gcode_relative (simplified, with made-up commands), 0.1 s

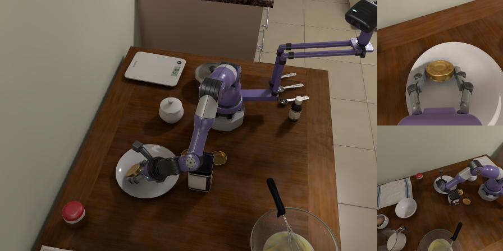R 263 -301 30, -36 -62 -69, -87 50 0, 57. Camera 927 -146 1037, -65 1 -76, 2 100 0

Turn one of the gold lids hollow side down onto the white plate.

G91 G1 X0.9 Y1.4 Z-1.3 A3.4 B-2.0 C-0.1 S53.8
